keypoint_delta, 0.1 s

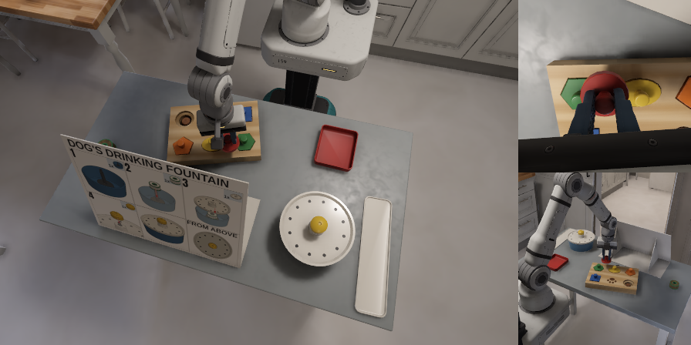R -115 659 354, 0 100 0, -99 0 -12, 21. Base. Camera 761, -4 93 36, 100 5 0

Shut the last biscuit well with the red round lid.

R458501530493500500505500502 B500500500
